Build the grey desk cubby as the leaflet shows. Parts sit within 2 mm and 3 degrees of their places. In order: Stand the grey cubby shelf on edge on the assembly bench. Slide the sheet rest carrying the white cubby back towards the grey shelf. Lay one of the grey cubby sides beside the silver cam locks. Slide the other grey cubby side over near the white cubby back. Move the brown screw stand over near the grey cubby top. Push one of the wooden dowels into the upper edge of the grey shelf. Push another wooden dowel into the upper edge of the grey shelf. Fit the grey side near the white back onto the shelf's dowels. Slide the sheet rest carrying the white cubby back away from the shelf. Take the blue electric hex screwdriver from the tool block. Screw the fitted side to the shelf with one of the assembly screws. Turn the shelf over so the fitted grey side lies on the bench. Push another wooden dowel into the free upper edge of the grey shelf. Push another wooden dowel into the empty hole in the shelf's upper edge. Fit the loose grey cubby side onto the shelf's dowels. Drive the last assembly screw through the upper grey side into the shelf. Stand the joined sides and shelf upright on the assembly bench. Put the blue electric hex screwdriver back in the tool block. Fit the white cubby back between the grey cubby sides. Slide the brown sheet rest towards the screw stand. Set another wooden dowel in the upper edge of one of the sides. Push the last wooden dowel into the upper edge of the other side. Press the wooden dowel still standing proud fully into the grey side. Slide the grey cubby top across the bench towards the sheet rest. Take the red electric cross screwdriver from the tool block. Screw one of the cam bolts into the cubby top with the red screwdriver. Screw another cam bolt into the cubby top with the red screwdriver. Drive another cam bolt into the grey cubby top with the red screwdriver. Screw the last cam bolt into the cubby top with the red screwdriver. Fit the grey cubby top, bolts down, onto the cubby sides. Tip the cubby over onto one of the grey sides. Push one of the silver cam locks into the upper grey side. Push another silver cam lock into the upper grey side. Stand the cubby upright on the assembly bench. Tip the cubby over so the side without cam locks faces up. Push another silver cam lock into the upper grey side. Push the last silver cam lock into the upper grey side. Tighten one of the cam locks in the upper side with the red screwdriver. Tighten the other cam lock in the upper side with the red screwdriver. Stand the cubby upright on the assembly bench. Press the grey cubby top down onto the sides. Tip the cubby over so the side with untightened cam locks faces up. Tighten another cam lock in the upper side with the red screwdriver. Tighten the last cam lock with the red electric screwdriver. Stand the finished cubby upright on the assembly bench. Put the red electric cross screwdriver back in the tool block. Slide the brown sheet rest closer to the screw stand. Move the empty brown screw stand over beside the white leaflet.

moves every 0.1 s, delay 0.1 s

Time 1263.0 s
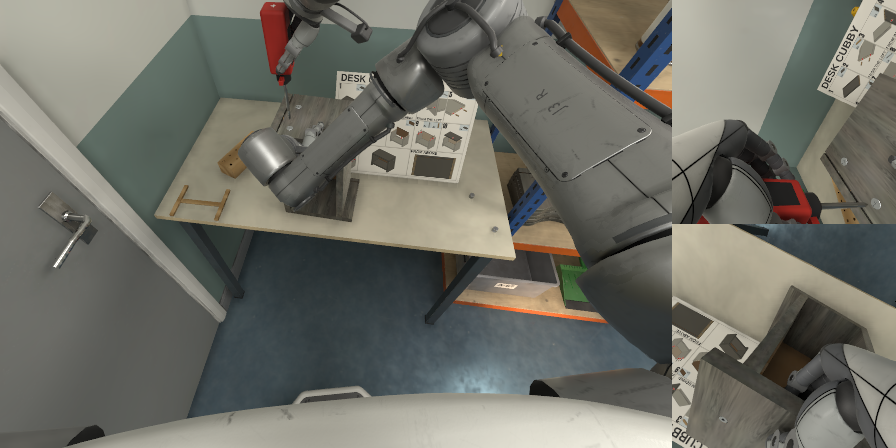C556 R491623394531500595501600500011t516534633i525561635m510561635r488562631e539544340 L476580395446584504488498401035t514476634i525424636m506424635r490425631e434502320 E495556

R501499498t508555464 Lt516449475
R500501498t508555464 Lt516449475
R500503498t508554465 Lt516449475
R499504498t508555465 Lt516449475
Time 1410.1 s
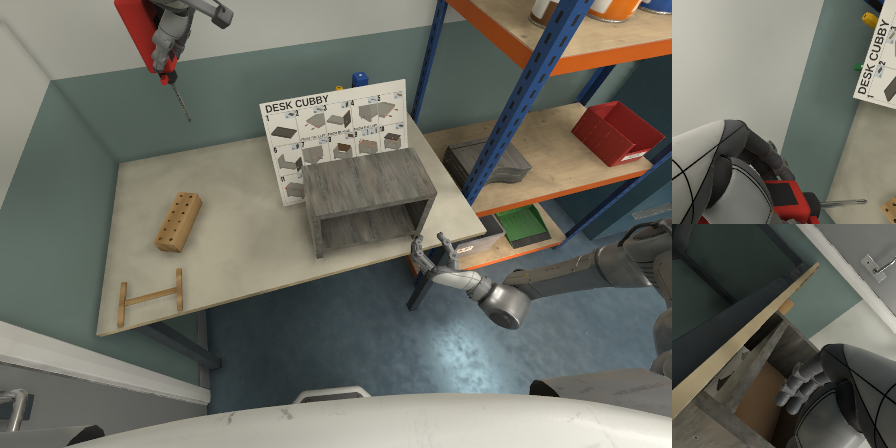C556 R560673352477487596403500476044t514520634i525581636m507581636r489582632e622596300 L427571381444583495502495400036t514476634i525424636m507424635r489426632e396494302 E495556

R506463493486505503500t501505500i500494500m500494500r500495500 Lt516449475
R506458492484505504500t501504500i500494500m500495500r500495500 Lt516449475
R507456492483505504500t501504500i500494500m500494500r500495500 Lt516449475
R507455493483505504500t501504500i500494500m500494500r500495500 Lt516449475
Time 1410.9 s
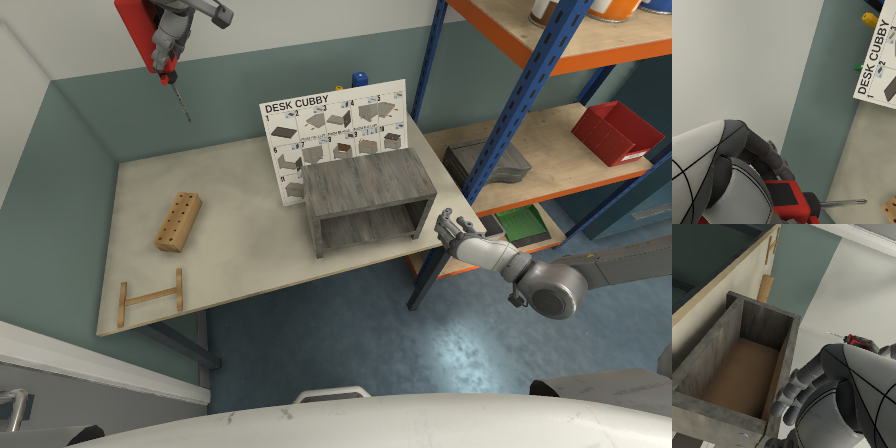C556 R566644348491529595401485496019t515531634i525566636m507567636r489568632e642559292 L427571381444583495502495400036t514476634i525424636m507424635r489426632e396494303 E495556

R488461514482504500500t501504500i500494500m500494500r500494500 Lt516449475
R483464518482504499500t501504500i500494500m500494500r500494500 Lt516449475
R481469522482504498500t501504500i500494499m500494499r500494500 Lt516449475
R480475523482503498500t501504500r500494500e491478514 Lt516449475r501509497
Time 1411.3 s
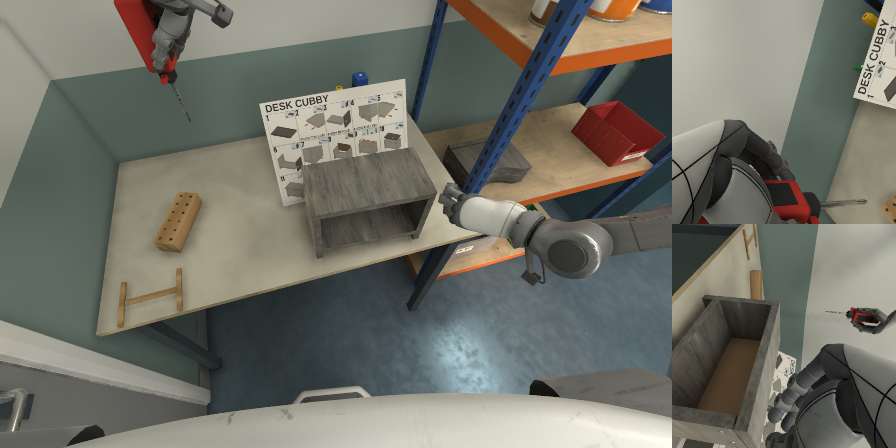C556 R562629353498553585401485507006t516536634i525559636m507559636r489561632e644543288 L427571381444583495502495400036t514476634i525424636m507424635r489426632e396494303 E495556

R484483523482503499500t501504500i500498500e489481518 Lt516449475
R488490522482504501500t501504500m500499500e486485521 Lt516449475
R492498520482504502500t501504500 Lt516449475r500508498
R494501519482504502500t501504500 Lt516449475
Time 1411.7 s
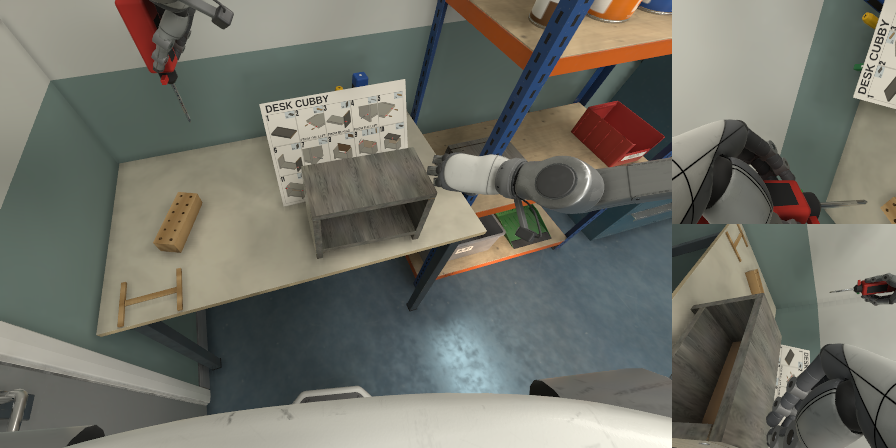C556 R556623362503574568402489515000t517541634i525555636m507555635r489556632e641535294 L427571381444583495502495400036t514476634i525424636m507424635r491426632e396494303 E495556

R496504518482504502500t500502500i500498499 Lt516449475
R497504519482504502500t502517493i497489495m499495497 Lt516449475
R496505519482504502500t505537480i495478489m499489494 Lt516449475
R496505519482504503500t505539478i494478488m499488494 Lt516449475
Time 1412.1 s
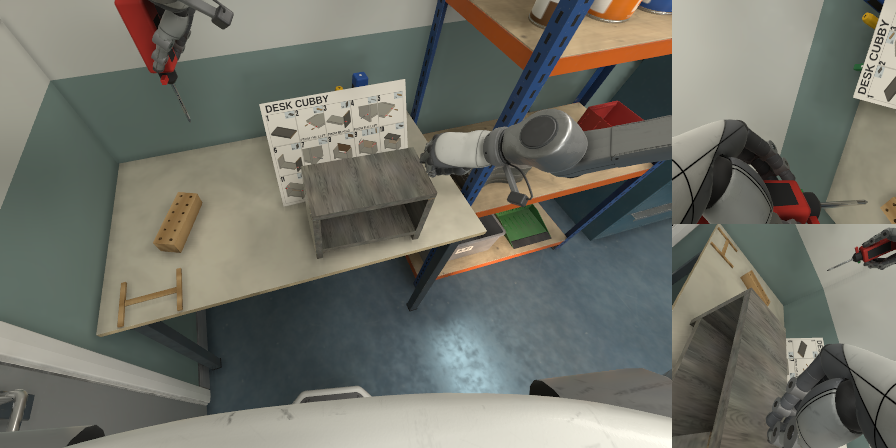C556 R555626370503589546403492523000t518544634i525554635m507554635r489556632e635532302 L427571381444583495502495400036t514476634i525424636m507424635r491426632e396494302 E495556

R496505519482504503500t506528485i496482491m499492496 Lt516449475
R497506519482504502500t504519490i497486493m498496498 Lt516449475
R497505517484504502500t502510495i498492497m498499500 Lt516449475
R497505515486504501500t500501499i498497499m499502501 Lt516449475
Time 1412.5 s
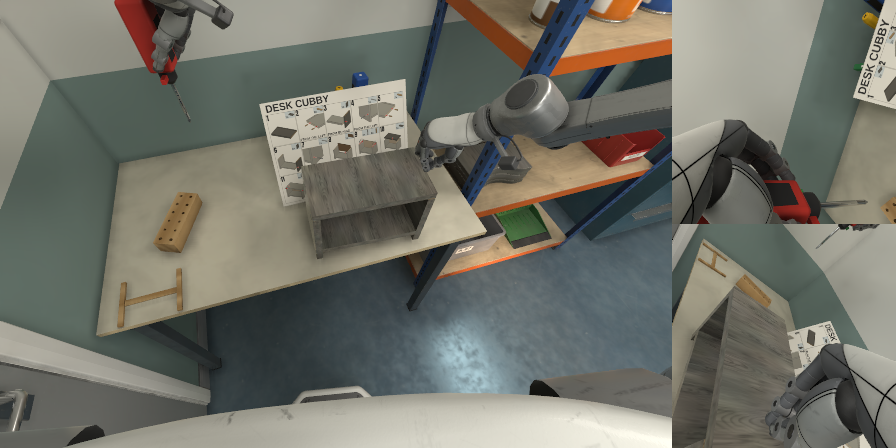C556 R553629377502598520405495530000t518549632i526555635m507551634r489556632e628533310 L427571381444583495502495400036t514476634i525424636m507424635r491426632e396494302 E495556

R498505512488503501500t499497500i499499500m500503501 Lt516449475
R498507509491502501500i499499500 Lt516449475
R499511504495501501500 Lt516449475
R499513501 Lt516449475
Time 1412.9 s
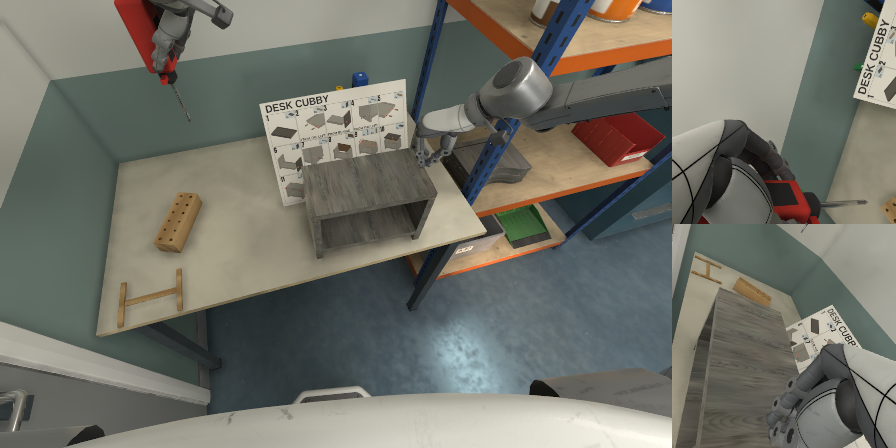C556 R552632382500600502406499534000t518545633i526556636m506554634r489556632e622535317 L427571381444583495502495400036t514476634i525424636m507424635r491426632e396494302 E495556

R500513499t503515494i498491496m500496498 Lt516449475
R500511499t508535480i495479488m499489494 Lt516449475
R499506499t508537478i494478488m499488494 Lt516449475
Rt506526485i496482491m500493497 Lt516449475
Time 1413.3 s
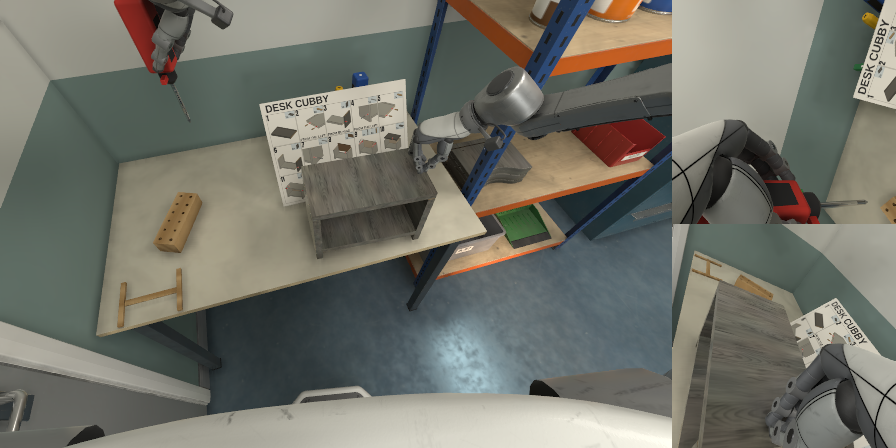C556 R552637382500600500406500535000t518548631i526555636m505552633r489556632e621540318 L427571381444583495502495400036t514476634i525424636m507424635r491426632e396494302 E495556

R499499498500500500500t503514491i498485493m501501501 Lt516449475
Rt501506496i500489496m501506504 Lt516449475
Rt500498499i502493498m501507503 Lt516449475
R500498499t498490502i499500501m501507504 Lt516449475
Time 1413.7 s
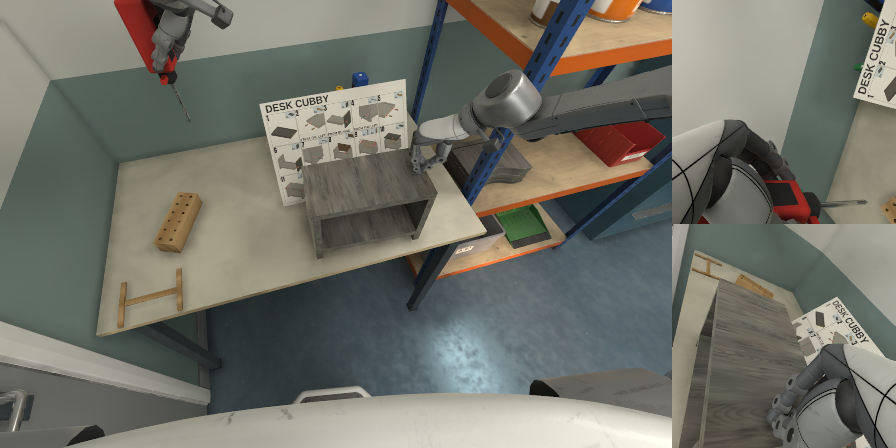C556 R552638382500600500406500535000t519552629i528557636m505546631r489555632e621540318 L427571381444583495502495400036t514476634i525424636m507424635r491426632e396494302 E495556

Lt516449475
R499502499 Lt516449475
R499506498i499499499 Lt516449475
R499509498t500501500i499497499m500501500 Lt516449475
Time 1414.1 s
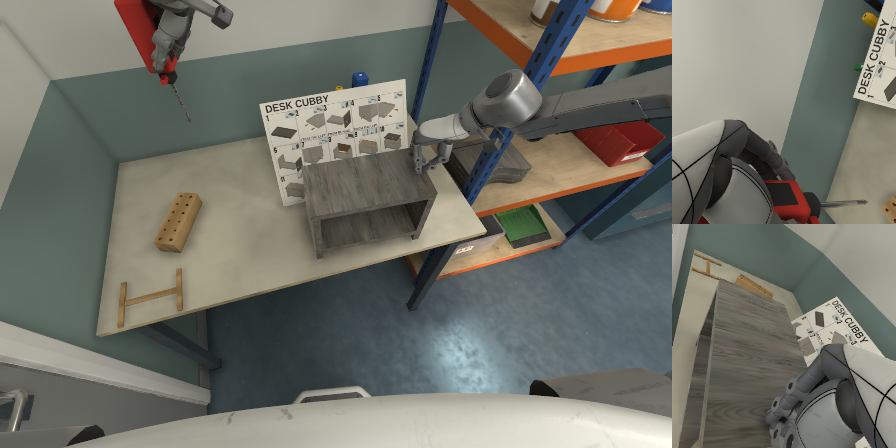C556 R552638383500600500406500535000t518544631i527557637m506552634r489555632e621540319 L427571381444583495502495400036t514476634i525424636m507424635r491426632e396494302 E495556

R501512498t505525489i496485493m500493496 Lt516449475
R502517499t510543474i493474485m499487492 Lt516449475
R504520498t510543471i493475484m499487492 Lt516449475
R505521497t507533478i494481489m499491494 Lt516449475
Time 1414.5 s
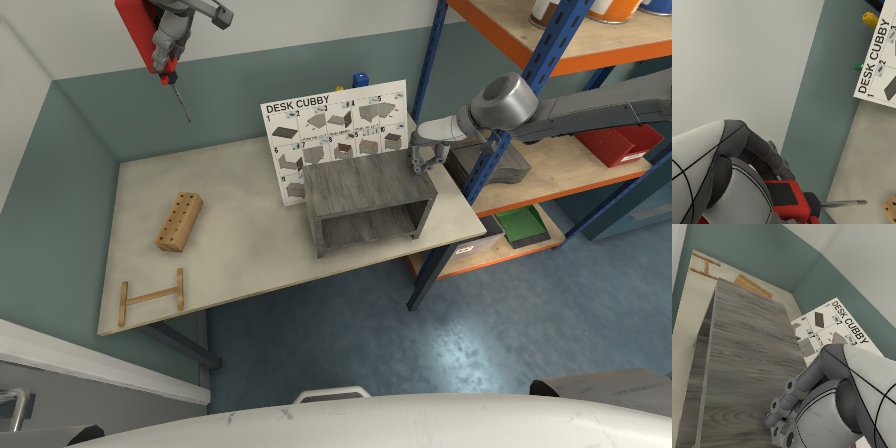C556 R552639384499600501406498535000t519548630i526552634m507550633r489555632e621543320 L427571381445583495502496400036t514476634i525424636m507424635r491426632e397495303 E495556

R504522498t505524485i496484492m500498499 Lt516449475
R503523499t503515490i497487494m501504502 Lt516449475
R504523500t502508494i501491497m501506504 Lt516449475
Rt500501498i503495500m501508505 Lt516449475
